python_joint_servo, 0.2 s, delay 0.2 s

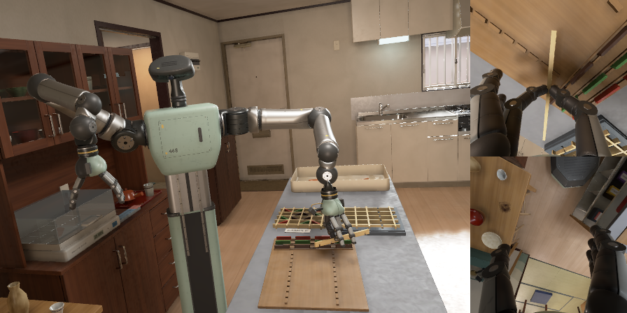R joints -23 134 30 120 -68 34 57, 444 -326 357, 0 0 -100, 0 100 0, 126, tips 0 -75 145, 23 74 147, 0 74 147, -23 74 147. L joints 82 75 -101 101 -66 -9 121, 468 465 81, 11 1 -99, -99 -12 -12, 0, tips 0 10 144, 23 -80 144, 0 -8 145, -23 -81 144. Torso joints 830. Base. Camera 1659 -128 687, -96 20 -20, 23 97 -11
right.servo_j([-0.397, 2.334, 0.528, 2.093, -1.179, 0.587, 0.997])
right.gripper.move(0.126)
right.move_thumb(0.000, -0.075, 0.145)
right.move_index(0.023, 0.074, 0.147)
right.move_middle(0.000, 0.074, 0.147)
right.move_ring(-0.023, 0.074, 0.147)
left.servo_j([1.430, 1.317, -1.770, 1.769, -1.146, -0.161, 2.116])
left.gripper.move(0.000)
left.move_thumb(0.000, 0.010, 0.144)
left.move_index(0.023, -0.080, 0.144)
left.move_middle(0.000, -0.008, 0.145)
left.move_ring(-0.023, -0.081, 0.144)
torso.move(0.830)
base.move(0.000, 0.000, 0.000)

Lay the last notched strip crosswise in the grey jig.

right.servo_j([-0.399, 2.335, 0.528, 2.093, -1.178, 0.585, 0.998])
left.servo_j([1.393, 1.527, -1.758, 1.707, -1.118, -0.130, 2.190])
left.move_thumb(0.000, -0.007, 0.135)
left.move_index(0.023, -0.078, 0.145)
left.move_middle(0.000, 0.019, 0.129)
left.move_ring(-0.023, -0.079, 0.145)
